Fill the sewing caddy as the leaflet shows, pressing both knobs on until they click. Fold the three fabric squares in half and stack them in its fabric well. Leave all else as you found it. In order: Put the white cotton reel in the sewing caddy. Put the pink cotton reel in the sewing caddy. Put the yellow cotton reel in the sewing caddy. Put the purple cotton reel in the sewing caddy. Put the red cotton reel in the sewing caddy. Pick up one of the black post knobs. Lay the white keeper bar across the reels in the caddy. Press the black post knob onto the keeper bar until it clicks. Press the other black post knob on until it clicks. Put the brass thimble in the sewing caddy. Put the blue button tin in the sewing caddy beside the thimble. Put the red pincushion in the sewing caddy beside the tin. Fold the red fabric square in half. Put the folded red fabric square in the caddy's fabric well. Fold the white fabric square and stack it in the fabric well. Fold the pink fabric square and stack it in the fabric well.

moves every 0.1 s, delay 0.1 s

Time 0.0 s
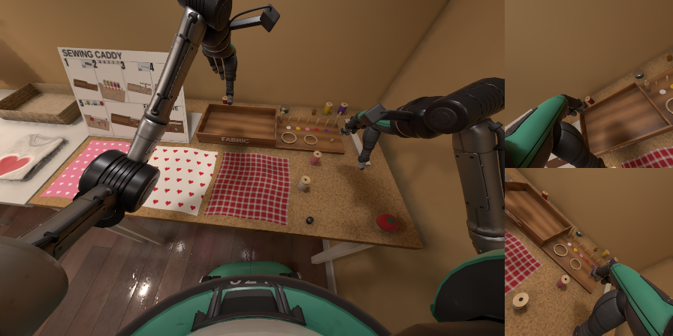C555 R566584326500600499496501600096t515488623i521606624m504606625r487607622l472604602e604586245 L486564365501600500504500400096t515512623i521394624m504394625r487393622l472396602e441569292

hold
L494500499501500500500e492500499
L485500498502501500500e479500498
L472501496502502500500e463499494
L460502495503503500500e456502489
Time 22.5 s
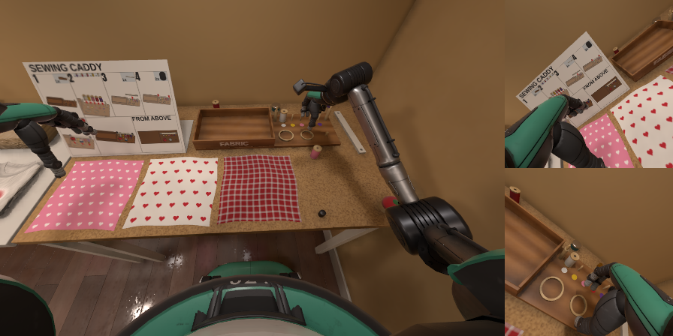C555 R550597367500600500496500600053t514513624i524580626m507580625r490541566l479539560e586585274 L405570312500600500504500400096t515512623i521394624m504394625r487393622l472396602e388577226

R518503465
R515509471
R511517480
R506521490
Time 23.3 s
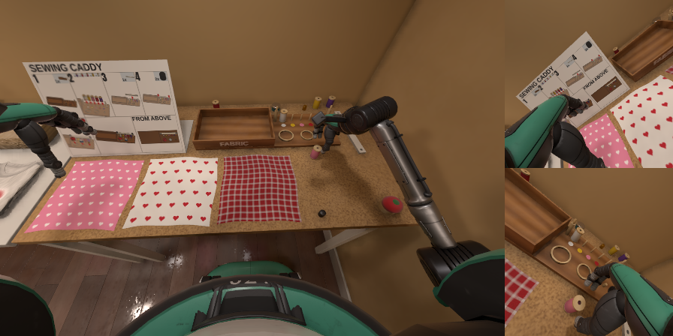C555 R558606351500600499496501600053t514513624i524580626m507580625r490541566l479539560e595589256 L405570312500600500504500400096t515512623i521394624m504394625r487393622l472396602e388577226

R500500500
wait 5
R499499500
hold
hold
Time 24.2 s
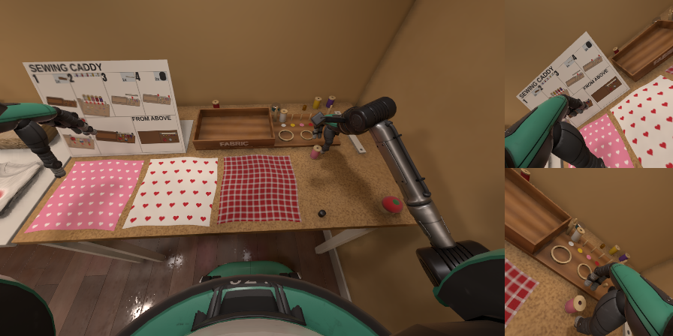C555 R558606351500600499496501600053t514513624i524580626m507580625r490541566l479539560e595589256 L405570312500600500504500400096t515512623i521394624m504394625r487393622l472396602e388577226

hold
R501503500
R501506500
R501510500
R500513500
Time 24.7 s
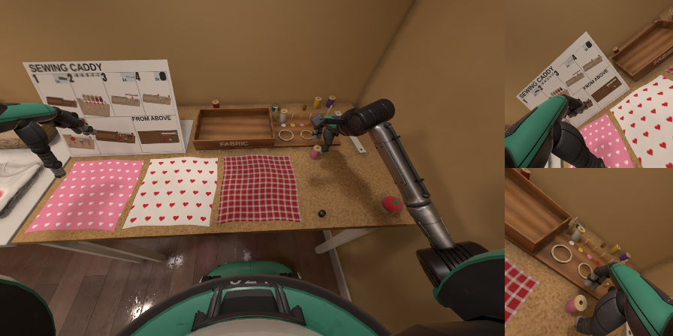C555 R558608351500600499496501600053t514513624i524580626m507580625r490541566l479539560e595589256 L405570312500600500504500400096t515512623i521394624m504394625r487393622l472396602e388577226

R501515500
R501514500
R501512500
R500508500500499499500
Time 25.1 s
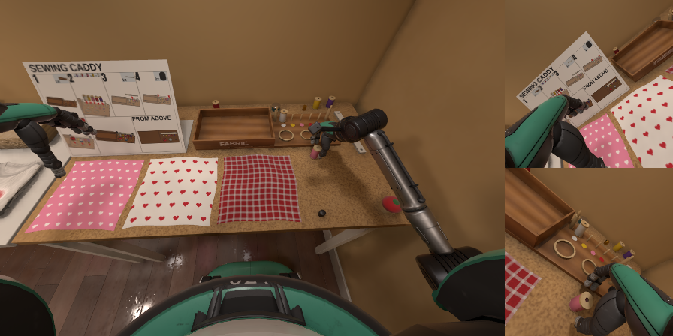C555 R558614351500600499496501600053t514513624i524580626m507580625r490541566l479539560e595590254 L405570312500600500504500400096t515512623i521394624m504394625r487393622l472396602e388577226

R500504500
hold
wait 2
Rt501505500i500494500m500495500
hold
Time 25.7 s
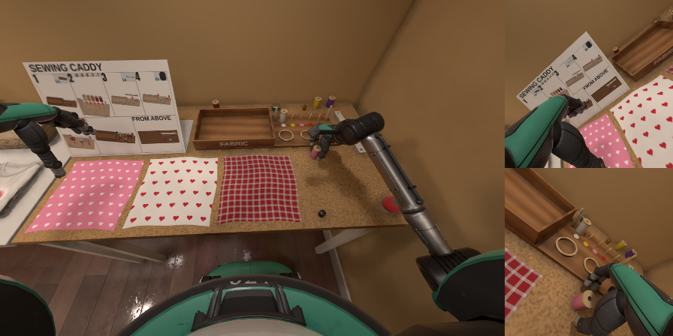C555 R559616351501600499495501600053t514513624i524580626m507580625r490541566l479539560e594591253 L405570312500600500504500400096t515512623i521394624m504394625r487393622l472396602e388577226

Rt500505500i500494500m500495500
Rt500504500i500493500m500495500
Rt500504500i500494500m500495500
Rt500504500i500493500m500495500
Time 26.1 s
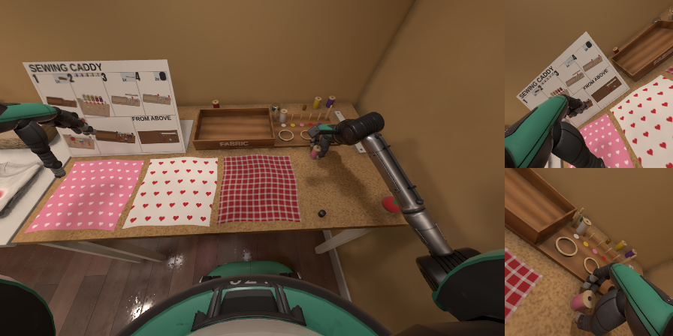C555 R559616351501600499495501600040t515518625i524572626m507574625r490541566l479539560e595591253 L405570312500600500504500400096t515512623i521394624m504394625r487393622l472396602e388577226

Rt500504500i500493500m500495500
Rt500505500i500493500m500495500
Rt500505500i500493500m500495500
Rt500505500i500493500m500495500
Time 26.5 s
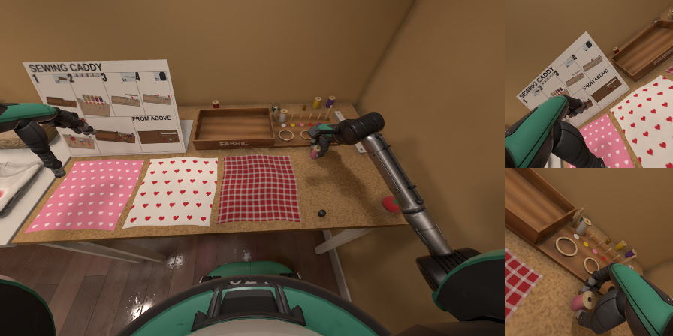C555 R559616351501600499495501600028t515523625i524564626m507568625r490541566l479539560e595591253 L405570312500600500504500400096t515512623i521394624m504394625r487393622l472396602e388577226

Rt500500499i499498499m500495500
Rm500495500
Rm500495500
Rt500503500i500497500m500499500
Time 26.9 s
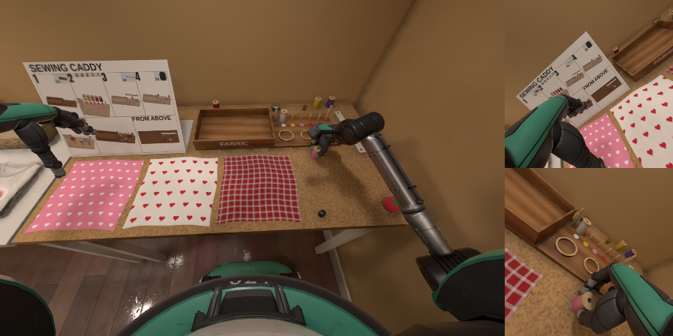C555 R559616351501600499495501600024t515522624i524562626m507562626r490541566l479539560e595591253 L405570312500600500504500400096t515512623i521394624m504394625r487393622l472396602e388577226

Rt501509499i500495499m499498499r500500499l500500499
Rt501515498i499493498m499496498r500500497l500500497
Rt501517496i498492497m499494497l501500497
R500495500i498491497r500500497
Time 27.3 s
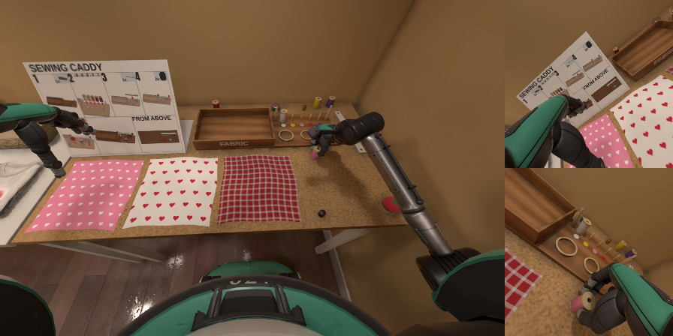C555 R559616351501600499495501600022t515524624i524561626m506561625r490540565l479539559e595591253 L405570312500600500504500400096t515512623i521394624m504394625r487393622l472396602e388577226

R500487500t502516496i498489497m500493497r500500497l501501497
R500477500500501501500
R500468500r500500497l500500498
R500465503r500500497l500500498
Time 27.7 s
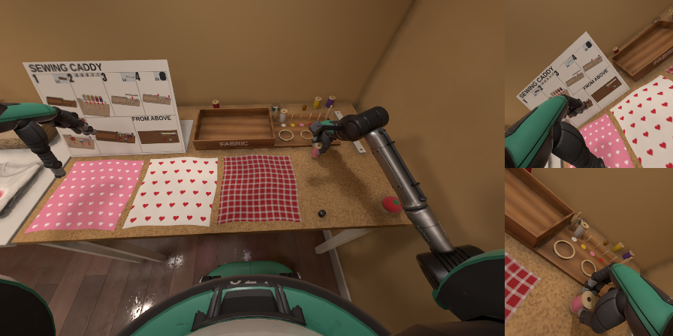C555 R558611351500600499495501600021t514525624i524561626m506560625r490540561l479540555e595590255 L405570312500600500504500400096t515512623i521394624m504394625r487393622l472396602e388577226

R499469510500500500500
R498478519
R497488529r500501498l500501498
R496495536
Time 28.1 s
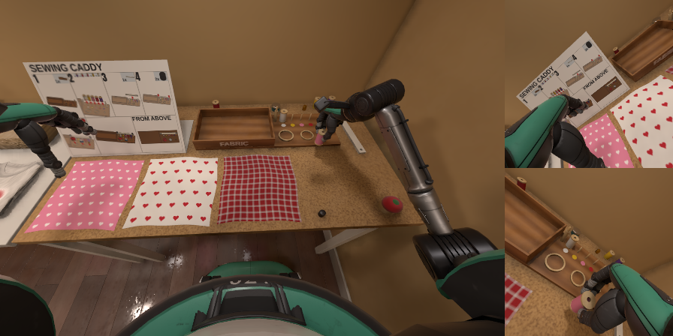C555 R558598355500600499496501600021t514525624i524561626m506560625r490540558l479540553e594587263 L405570312500600500504500400096t515512623i521394624m504394625r487393622l472396602e388577227

R495498538
R495499539r499501499l500501499
R495499540
R495499540
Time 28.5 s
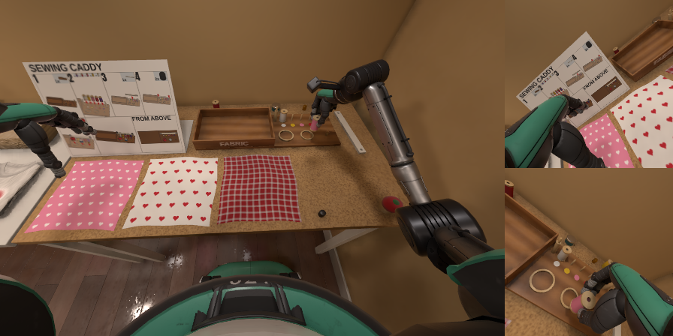C555 R556597371500600499496501600021t514525624i524561626m506560625r490541557l479541551e587582276 L405570312500600500504500400096t515512623i521394624m504394625r487393622l472396602e388577226

R495499540t501516496i498489496m500494498r500502499
R495501539
R495504538
R497508532
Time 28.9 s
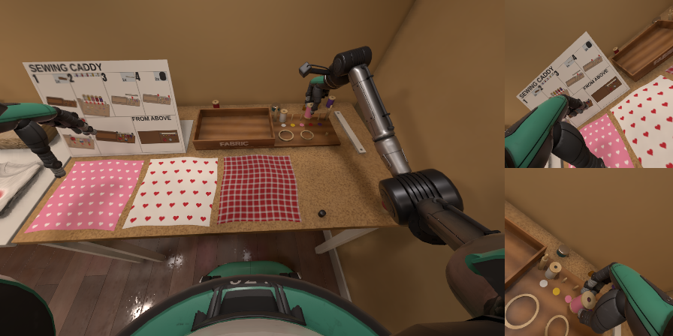C555 R554597388500600498496502600021t514525624i524561626m506560625r490543556l478541551e579575288 L405570312500600500504500400096t515512623i521394624m504394625r487393622l472396602e388577226

R498511523
R500510514
R500505506
hold
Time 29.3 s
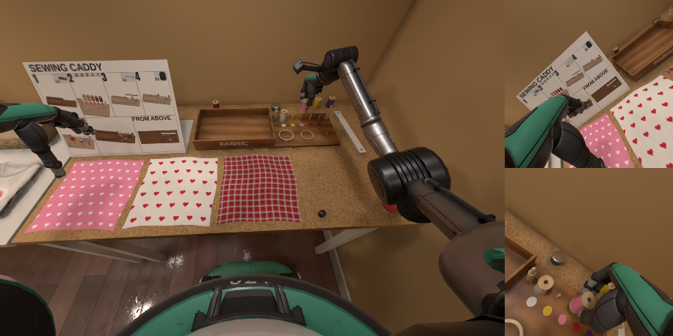C555 R553600399500600499496501600021t513525624i524561626m506560625r490543556l478541551e572568294 L405570312500600500504500400096t515512623i521394624m504394625r487393622l472396602e388577226

hold
R501500499501500500500t503516496
hold
R500500500
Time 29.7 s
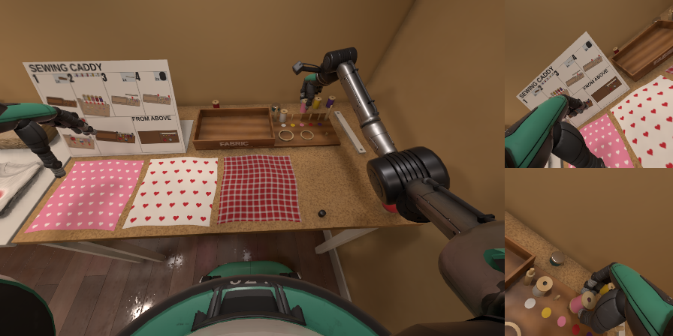C555 R553601399500600500496500600021t513525624i524561626m506560625r490543556l478541551e572569294 L405570312500600500504500400096t515512623i521394624m504394625r487393622l472396602e388577226

R500501501
R500503502
R500504502
R500504501
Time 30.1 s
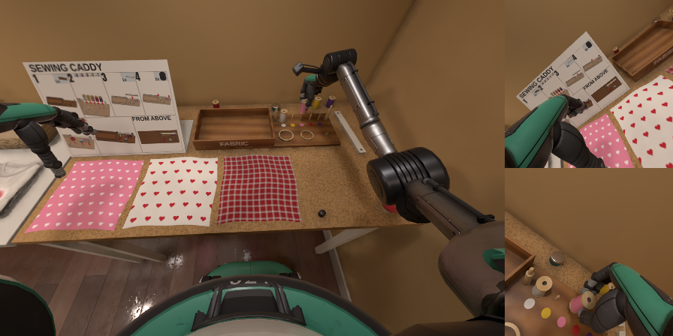C555 R553602400500600500496500600021t514525624i524561626m506560625r490543556l478541551e572569294 L405570312500600500504500400096t515512623i521394624m504394625r487393622l472396602e388577226

R500505501
R500506500
R500505500
R500505500
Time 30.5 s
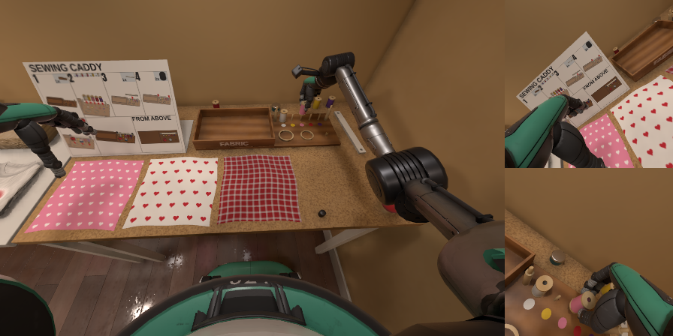C555 R553604400500600500496500600021t514525624i524561626m506560625r490543556l478541551e572569294 L405570312500600500504500400096t515512623i521394624m504394625r487393622l472396602e388577226

R500505500
R500505500
R500505500
R500505500
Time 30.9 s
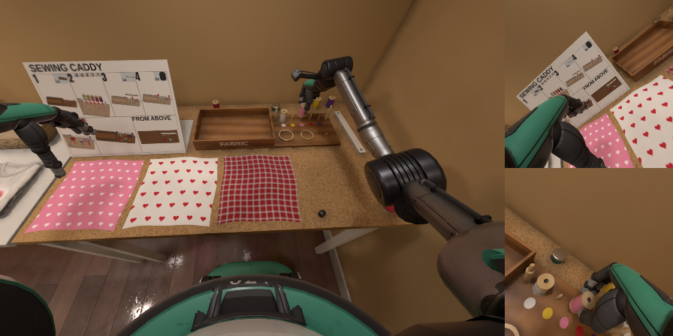C555 R553606400500600500496500600021t514525624i524561626m506560625r490543556l478541551e572570294 L405570312500600500504500400096t515512623i521394624m504394625r487393622l472396602e388577226

R500505499
R500505499
R500505500
R500505500
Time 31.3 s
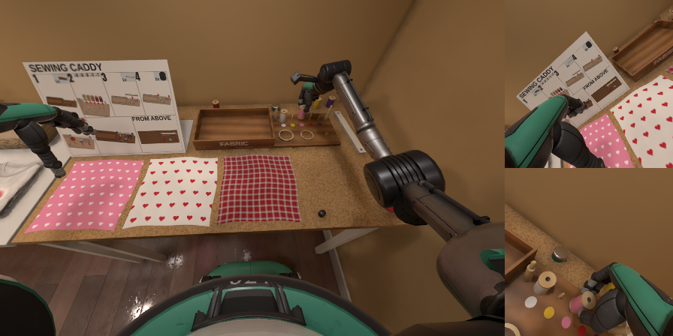C555 R553608400500600500496500600021t514525624i524561626m506560625r490543556l478541551e571570294 L405570312500600500504500400096t515512623i521394624m504394625r487393622l472396602e388577226

R500505500
R500505500
R500505500
R500505499
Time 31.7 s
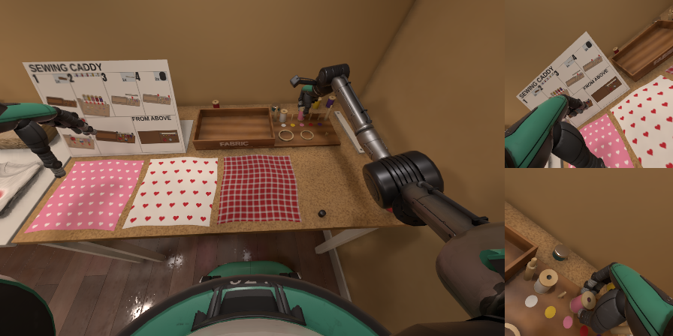C555 R553611400500600500496500600021t514525624i524561626m506560625r490543556l478541551e571571293 L405570312500600500504500400096t515512623i521394624m504394625r487393622l472396602e388577226

R500504499
hold
hold
R500500500t502512497i498491497m500496498
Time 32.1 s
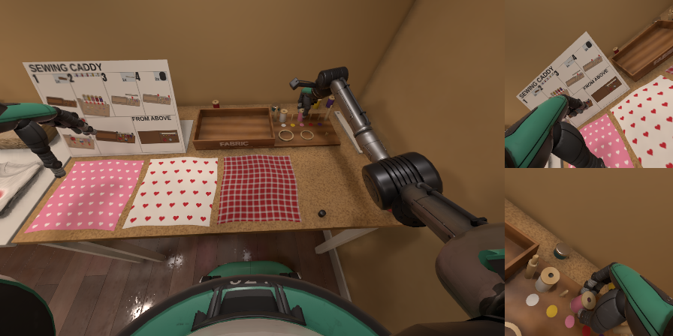C555 R553612400500600500496500600021t514525624i524561626m506560625r490543556l478541551e571571293 L405570312500600500504500400096t515512623i521394624m504394625r487393622l472396602e388577226

Rt501504499i499497499m500498499
Rt500499500i500501500m500501500
Ri500502500m500502500
Rt500499500i500502500m500502500
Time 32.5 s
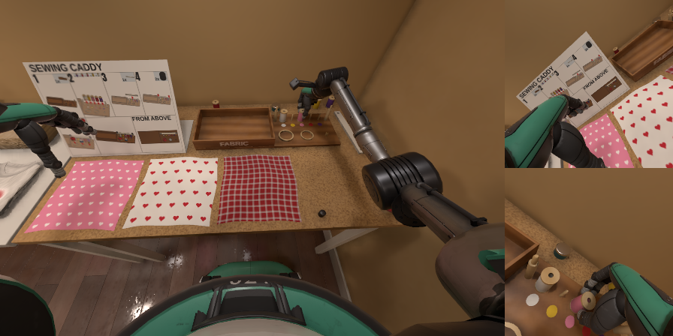C555 R553612400500600500496500600024t514523624i524562626m506561625r490543556l478541551e571571293 L405570312500600500504500400096t515512623i521394624m504394625r487393622l472396602e388577226

Rt500498500i500502500m500503500
Rt500495500i500507500m500507500r500499501l500499501
Rt501491500i500514499m500514500r500499502l501497503
Rt501493500r500498506l500498505
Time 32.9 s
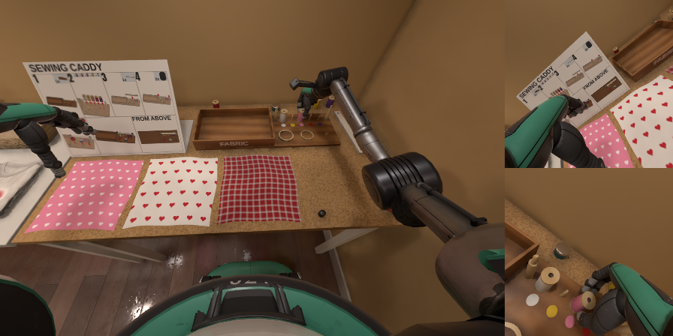C555 R553612400500600500496500600032t514519624i524567626m506566625r490543556l478541551e571571293 L405570312500600500504500400096t515512623i521394624m504394625r487393622l472396602e388577226

Rt501497500m500508500r500499504
Rt500502500i500502500r500499507l500500503
Rr500499505l500501503
Rt500502500r500499503
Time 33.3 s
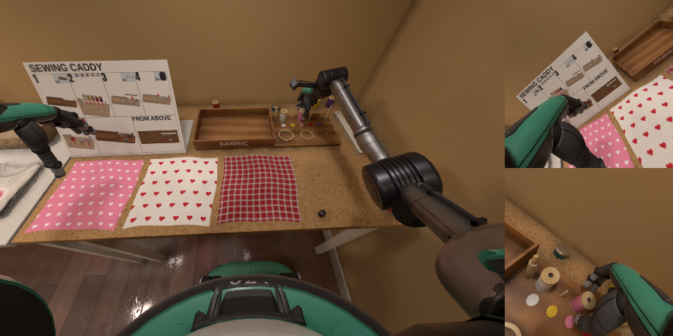C555 R553612400500600500496500600046t515516624i524577625m506577625r490541563l478539556e571571293 L405570312500600500504500400096t515512623i521394624m504394625r487393622l472396602e388577226

Rr500500502l501500502
Rr500500501
Rl501500501
Rl500500501
R500499500
R500494500
R500487500
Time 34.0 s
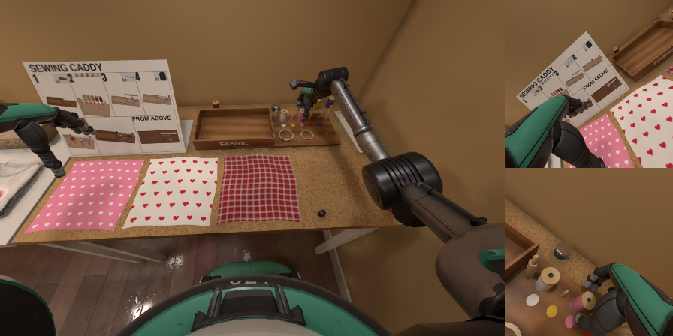C555 R553612400500600500496500600045t515517624i524577625m506577625r490540566l479539559e571571293 L405570312500600500504500400096t515512623i521394624m504394625r487393622l472396602e388577226

R501479500499500500500
R501474499
R504473497502500500500
R507475494505500500500
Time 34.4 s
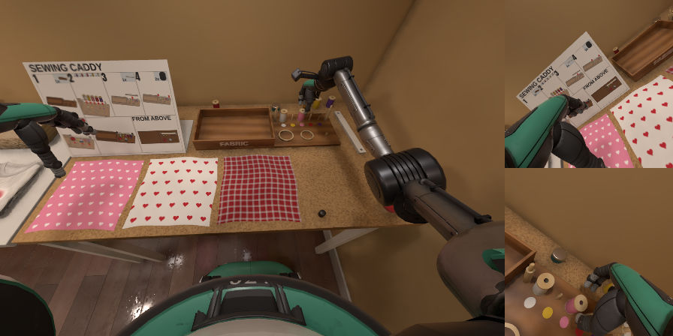C555 R553605400500600499496501600045t515517624i524577625m506577625r490540566l479539559e572569294 L405570312500600500504500400096t515512623i521394624m504394625r487393622l472396602e388577226

R509480493505500500500
R508486494504500500500
R505493497
hold
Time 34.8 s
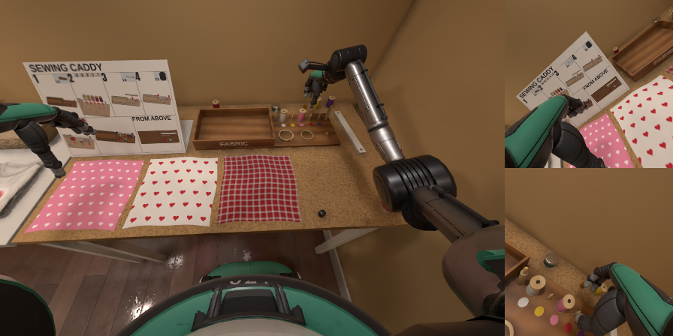C555 R556596398500600506496494600045t515517624i524577625m506577625r490540566l479539559e576571291 L405570312500600500504500400096t515512623i521394624m504394625r487393622l472396602e388577227

hold
B501499499
B505495499
B513487500
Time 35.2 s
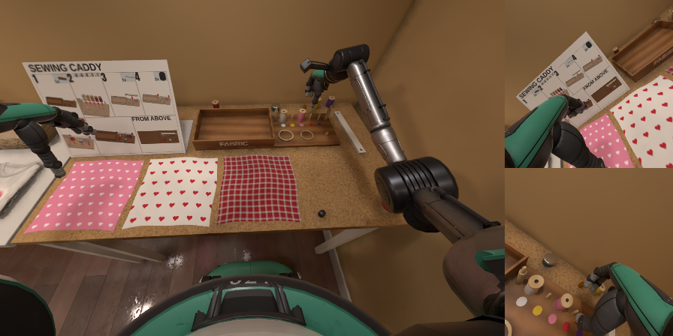C555 R557595398500600507496493600045t515517624i524577625m506577625r490540566l479539559e577572291 L405570312500600500504500400096t515512623i521394624m504394625r487393622l472396602e388577226

B523479501
R503504504500500501500 B530473501
R503504504 B532470500
B532471500
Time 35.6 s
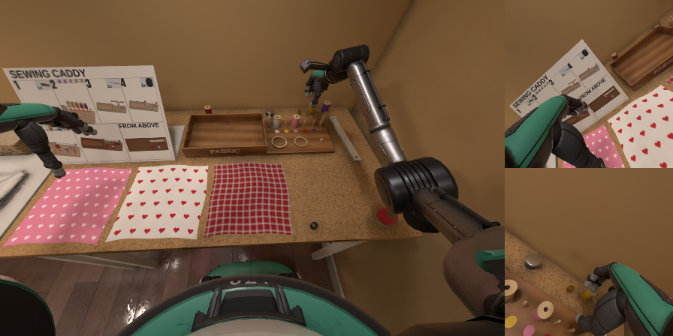C555 R557596398500600507496493600045t515517624i524577625m506577625r490540566l479539559e575572289 L405570312500600500504500400096t515512623i521394624m504394625r487393622l472396602e386577224

B528474500
B521480501
B512489500
hold
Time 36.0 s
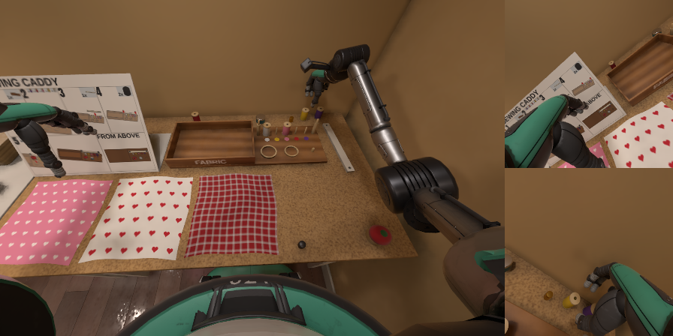C556 R556596397499600507496493600045t515517624i524577625m506577625r490540566l479539559e576572289 L405570312500600500504500400096t515512623i521394624m504394625r487393622l472396602e386577225

hold
hold
hold
hold
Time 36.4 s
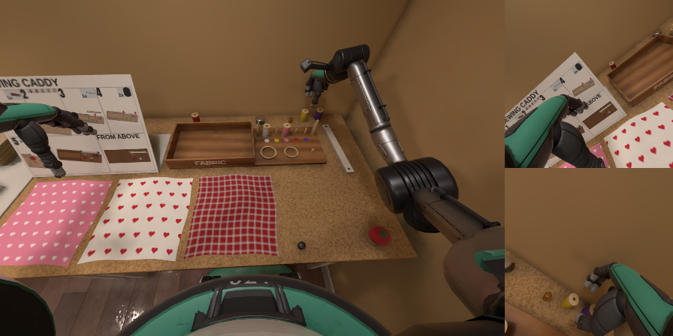C555 R557595398500600507496493600045t515517624i524577625m506577625r490540566l479539559e577572291 L405570312500600500504500400096t515512623i521394624m504394625r487393622l472396602e388577227

hold
hold
hold
hold
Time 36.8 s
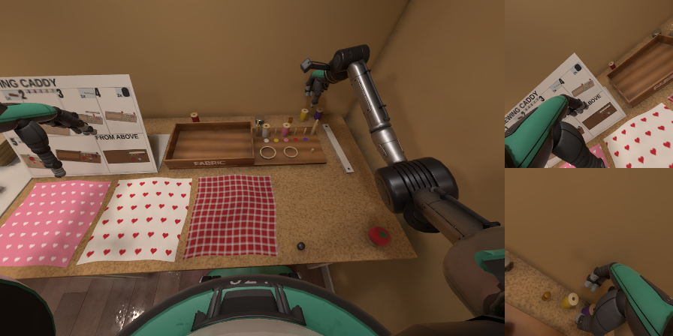C555 R557595398500600507496493600045t515517624i524577625m506577625r490540566l479539559e577572291 L405570312500600500504500400096t515512623i521394624m504394625r487393622l472396602e388577226

hold
hold
hold
hold
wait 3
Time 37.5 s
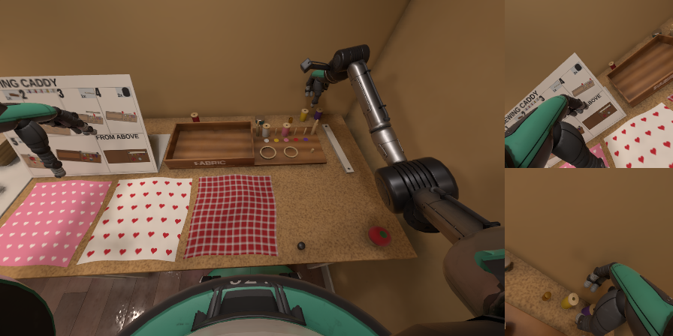C555 R557595398500600507496493600045t515517624i524577625m506577625r490540566l479539559e577572291 L405570312500600500504500400096t515512623i521394624m504394625r487393622l472396602e388577226

R500505503
R500511506
R499517510
R499521512
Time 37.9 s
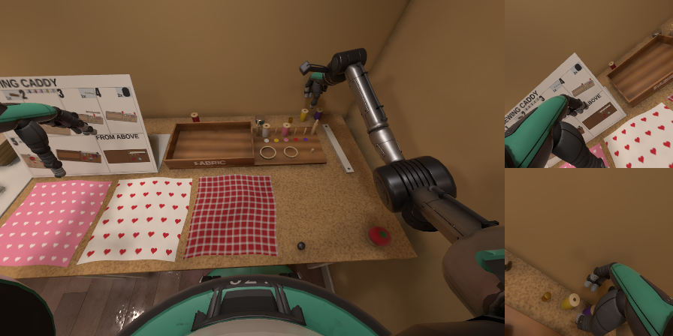C555 R557599400500600507496493600045t515517624i524577625m506577625r490540566l479539559e576572291 L405570312500600500504500400096t515512623i521394624m504394625r487393622l472396602e388577226

R500519510
R501516509
R501512508m500508500
R500508507m500510501
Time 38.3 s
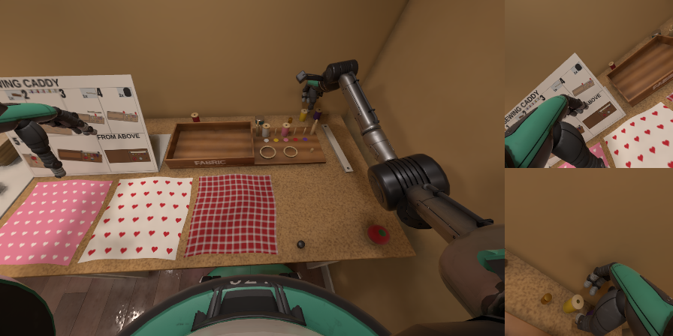C555 R557604403500600509496491599041t515517624i524577625m506569625r490540566l479539559e574571294 L405569312500600501504501400096t515512623i521394624m504394625r487393622l472396602e388577228

Rm500513501
R500506506497499500500m500515501
Rm500516500
Rm501517500
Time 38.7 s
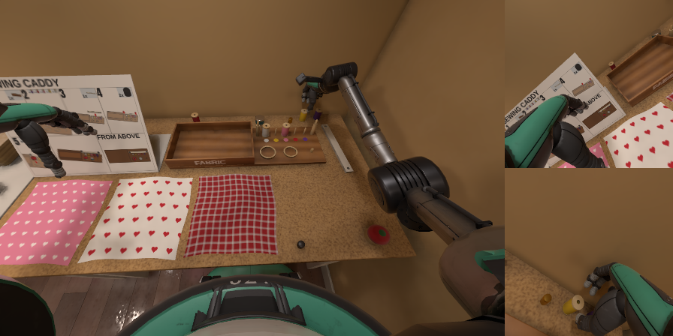C555 R557605403500599512496488599041t515517624i524577625m506569625r490540566l479539559e574572293 L405569312500600501504501400096t515512623i521394624m504394625r487393622l472396602e388577228

R500506507m501518500
R500507508m501519500
R500509509m501520500
R500503504499500500500m501520500
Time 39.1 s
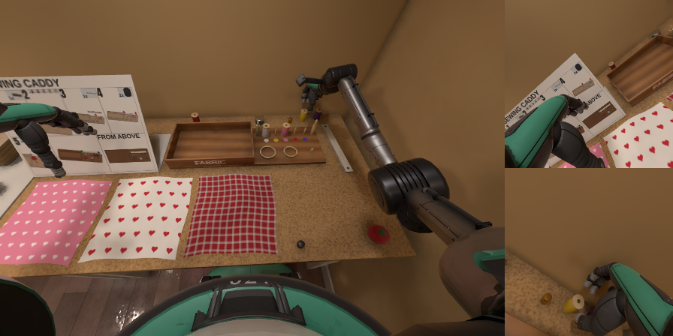C555 R557605403500599512496488599042t515517624i524577625m506571625r490540566l479539559e574573293 L405569313500600501504501400096t515512623i521394624m504394625r487393622l472396602e388577228

Rm500521499
hold
Rm500516499
hold
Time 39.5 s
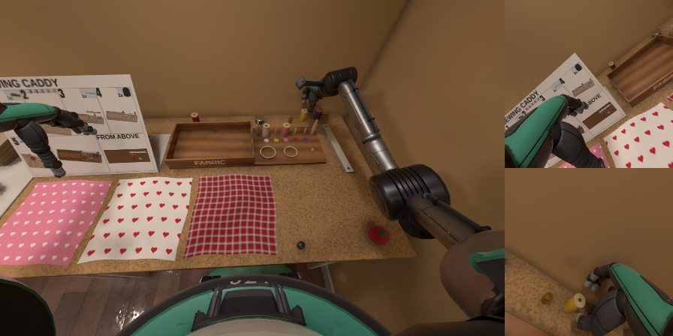C555 R557606402500599514497486599045t515517624i524577625m506577625r490540566l479539559e575575290 L405569312500600501504501400096t515512623i521394624m504394625r487393622l472396602e388577228

hold
R500498503498502500500m500514499
R500496498498505501500
R501493493499509502500m500511499
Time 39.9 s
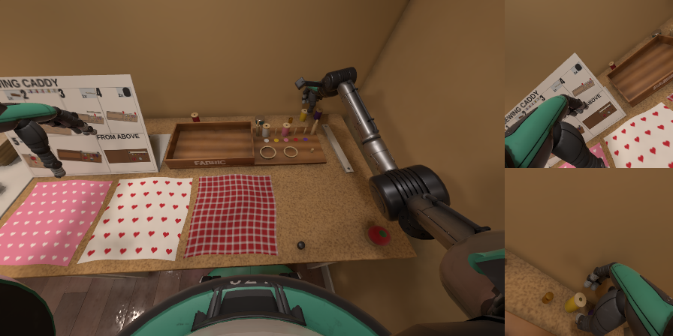C555 R556606401500599514499486599048t515517624i524577625m507582625r490540566l479539559e575575289 L405569312500600500504500400096t515512623i521394624m504394625r487393622l472396602e388577227

R502491489500513502500m500506499
R501494490500515502500m500497500
R500496495500515502500m500489501
R500499500499515502500m500488501
